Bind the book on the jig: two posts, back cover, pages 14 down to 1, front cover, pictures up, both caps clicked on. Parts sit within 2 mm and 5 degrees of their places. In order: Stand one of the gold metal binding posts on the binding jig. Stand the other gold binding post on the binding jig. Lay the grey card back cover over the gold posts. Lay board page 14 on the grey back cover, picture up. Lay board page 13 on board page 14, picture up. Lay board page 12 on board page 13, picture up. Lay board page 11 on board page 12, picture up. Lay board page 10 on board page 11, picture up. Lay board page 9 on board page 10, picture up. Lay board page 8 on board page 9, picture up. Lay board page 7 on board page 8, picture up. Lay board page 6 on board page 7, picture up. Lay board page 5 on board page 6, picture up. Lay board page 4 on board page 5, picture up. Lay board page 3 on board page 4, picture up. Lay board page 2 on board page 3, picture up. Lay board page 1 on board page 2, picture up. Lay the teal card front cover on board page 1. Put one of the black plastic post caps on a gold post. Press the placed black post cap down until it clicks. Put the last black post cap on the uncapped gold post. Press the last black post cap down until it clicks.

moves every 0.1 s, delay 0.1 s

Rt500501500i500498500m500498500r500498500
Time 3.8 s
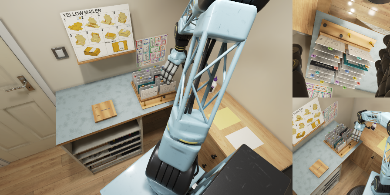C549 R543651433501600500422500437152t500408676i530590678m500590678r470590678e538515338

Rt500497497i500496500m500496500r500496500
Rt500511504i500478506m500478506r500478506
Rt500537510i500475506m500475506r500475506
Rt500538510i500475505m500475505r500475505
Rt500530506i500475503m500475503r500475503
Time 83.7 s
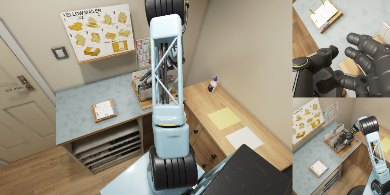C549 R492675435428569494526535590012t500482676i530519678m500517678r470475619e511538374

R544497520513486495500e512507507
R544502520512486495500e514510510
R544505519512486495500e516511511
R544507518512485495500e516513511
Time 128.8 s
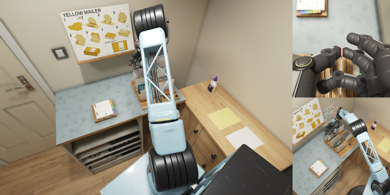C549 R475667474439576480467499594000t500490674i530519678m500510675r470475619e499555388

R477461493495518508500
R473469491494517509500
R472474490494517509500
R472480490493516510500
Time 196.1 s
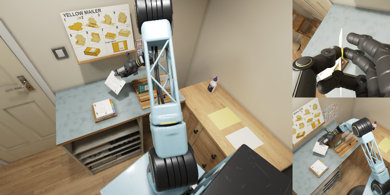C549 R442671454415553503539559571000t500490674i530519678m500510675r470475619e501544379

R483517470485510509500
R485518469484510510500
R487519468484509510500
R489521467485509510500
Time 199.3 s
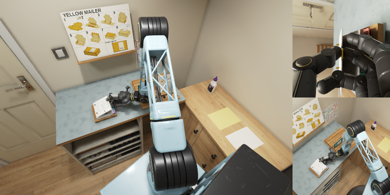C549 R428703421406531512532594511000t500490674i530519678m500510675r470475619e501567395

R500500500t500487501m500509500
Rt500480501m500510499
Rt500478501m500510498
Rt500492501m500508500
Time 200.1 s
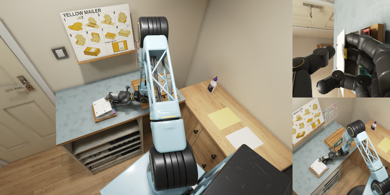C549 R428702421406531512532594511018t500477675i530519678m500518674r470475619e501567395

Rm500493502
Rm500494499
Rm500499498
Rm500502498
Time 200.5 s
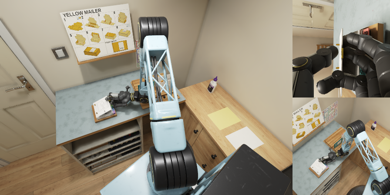C549 R428703421406531512532594511007t500482675i530519678m500512677r470475619e501567395

Rm500504499
hold
hold
hold
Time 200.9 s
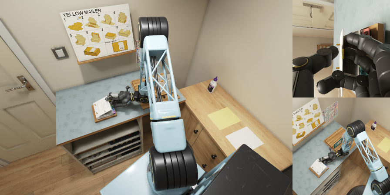C549 R428703421406531512532594511009t500482675i530519678m500514675r470475619e501567395

R502501501500500498500m500501500
R505502502500499496500m500502500
R508503503501499494500
R511503505501498492500
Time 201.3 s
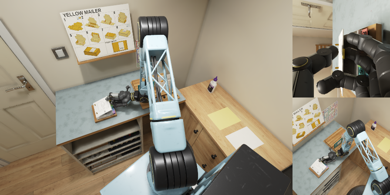C549 R429703421406533511534593511010t500482675i530519678m500516675r470475619e501566395

R513503506503498489500m500499500
R515504507505496487500
R513502505508494487500
R512497504510492489500
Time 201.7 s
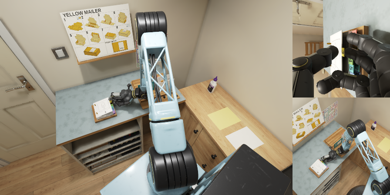C549 R434705423411545510546587516011t500482675i530519678m500516675r470475619e498561391

R514490502512490491500m500500501e491480485
R520484502514489492500t500499500m500501502
R527480503514488492500
R532477504514488492500
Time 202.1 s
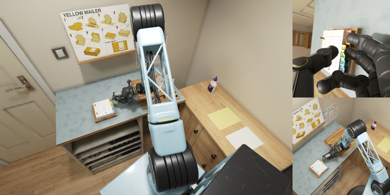C549 R440702425417555507554576536011t500482675i530519678m500516676r470475619e496553386

R536475506513487493500m500500501
R539474506513486493500
R542474507513486493500
R544474508513486493500
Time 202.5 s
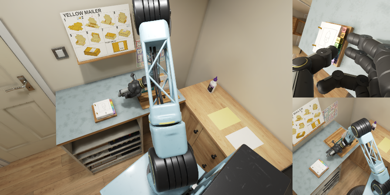C549 R454692426422563504553561559012t500481675i530519678m500517678r470475619e499543378

R545475510512486494500
R546477511512485494500
R546479513511485494500e510490491
R547481514511485493500
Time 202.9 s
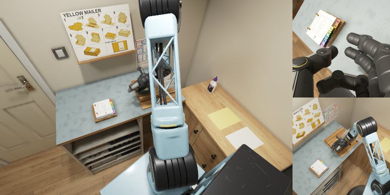C549 R473683430428569502544544578012t500481675i530519678m500517678r470475619e505536371

R546484516511484494500
R545486518511484494500
R545490520510484494500
R543493521510484494500
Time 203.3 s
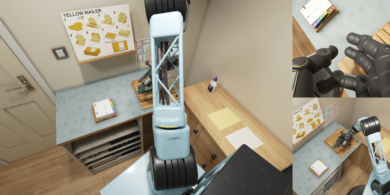C549 R490676435433574498531530590012t500481675i530519678m500517678r470475619e510534370

R543499523510484495500
R542503525510483495500e510515515
R539507526509483495500
R535508527509483495500
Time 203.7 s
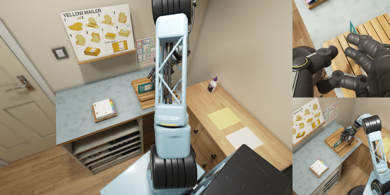C549 R510675445441580495508513599012t500481675i530519678m500517678r470475619e515538374

R533509526509483495500
R530510525509483495500
R522511521508484495500
R515513516507485496500
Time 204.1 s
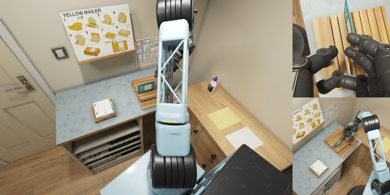C549 R524678455448585491484501599012t500481675i530519678m500517678r470475619e520545381

R508512508505489497500
R503510503503494498500
R500505500
hold
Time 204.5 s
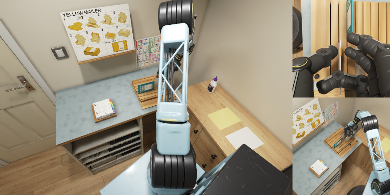C549 R528683459453588489468495595012t500481675i530519678m500517678r470475619e521550385

hold
R501505500
R500510500
R500515500
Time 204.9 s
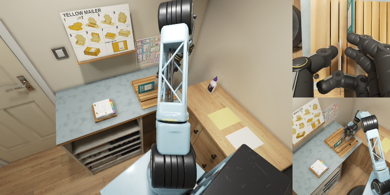C549 R528684459454588489468495595012t500481675i530519678m500517678r470475619e521551385

R500515500
R500513499
R500510500
R500507500e497504503
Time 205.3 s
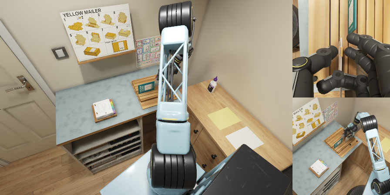C549 R528690459454588489468495595012t500481675i530519678m500517678r470475619e522554388

R500504500
hold
hold
hold
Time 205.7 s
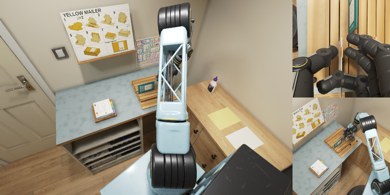C549 R528692459454588489468495595012t500481675i530519678m500517678r470475619e522555389

Rt500514496m500483493
hold
Rm500487494
Rt500514495m500485492
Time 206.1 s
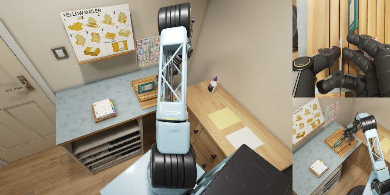C549 R528692459454588489468495595000t500488674i530519678m500509675r470475619e521555389

Rt500517494m500482490
Rm500481490
Rm500480489
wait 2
R500494500
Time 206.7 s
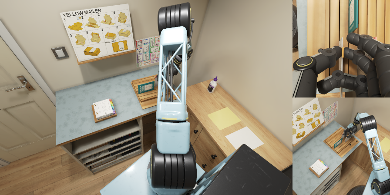C549 R528692459454588489468495595000t500491675i530519678m500511675r470475619e521555389

R500487499
R500472499
R499461498500501501500
R496461496500506503500
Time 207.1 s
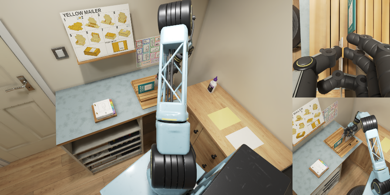C549 R528684459454588489468495595000t500491675i530519678m500511675r470475619e521552386

R491470490499512506500
R484481484497516509500
R479488480496517510500
R474495478496517511500e500485486
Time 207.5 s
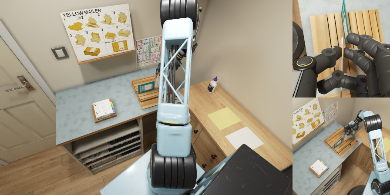C549 R523673455445583496485495599000t500491675i530519678m500511675r470475619e522542378

R471499478495516511500
R468500478494515512500
R467501478493515512500
R465501480492515512500
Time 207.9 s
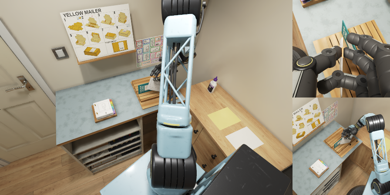C549 R511673446433574505508501600000t500491675i530519678m500511675r470475619e522537373

R463501481491514512500
R461502483490513512500
R461501484489512512500
R460502485488511512500
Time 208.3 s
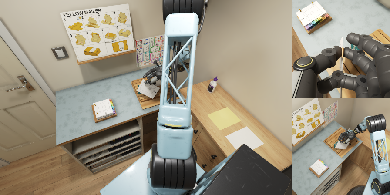C549 R496673439423563510526516595000t500491675i530519678m500511675r470475619e522535371

R459502486487510511500
R459504488486510511500e490506507
R458505489486510511500
R458507490485509511500
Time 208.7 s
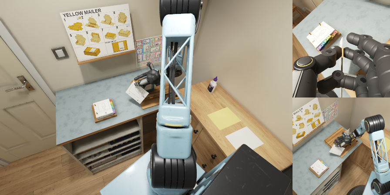C549 R479674434416553512536538585000t500491675i530519678m500511675r470475619e519536372

R458507491484508510500
R459508492484508510500
R458509492484508509500
R460511493483507509500
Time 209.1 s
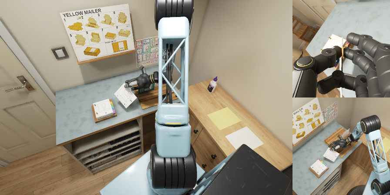C549 R462677431410543512538561570000t500491675i530519678m500511675r470475619e516540377

R460511493483507509500
R461513494483507509500
R462514494483506508500
R464515494483506508500
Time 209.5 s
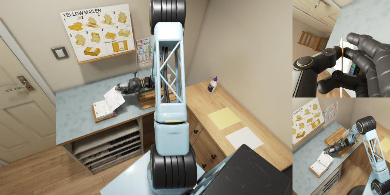C549 R445681428407534511535580549000t500491675i530519678m500511675r470475619e512547383

R466516494482506508500e488524517
R470519495482506508500
R473521496482505508500
R480524497483505507500
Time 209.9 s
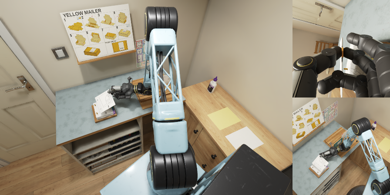C549 R433687426404527511529591528000t500491675i530519678m500511675r470475619e508557390

R487525498484505507500
R494521499489503504500
R498515499495501502500
hold
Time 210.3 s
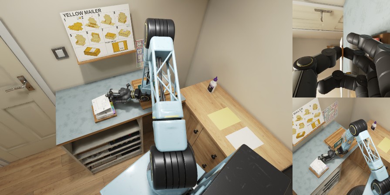C549 R427698425403521511521598505000t500491675i530519678m500511675r470475619e507569397

hold
hold
hold
R501505500500500501500
R502509500500499502500
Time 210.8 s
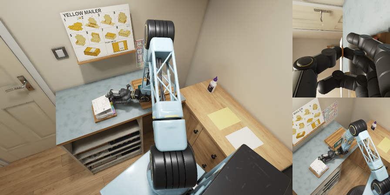C549 R427698426403521511521598505000t500491675i530519678m500511675r470475619e508571398

R502510500
R500507500
R499504499501500498500
R499501499502500496500
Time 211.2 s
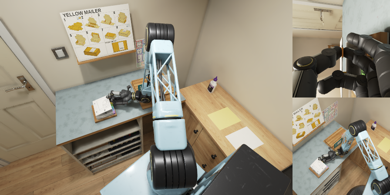C549 R427702425402519510519598506000t500491675i530519678m500511675r470475619e508575400

R499498499502500494500
R498498499502500493500
R498499499502500493500
R498499500502500495500
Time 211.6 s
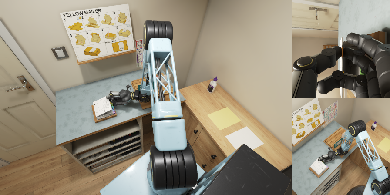C549 R427702425404524511525596508000t500491675i530519678m500511675r470475619e506571398

hold
R500500500
hold
hold
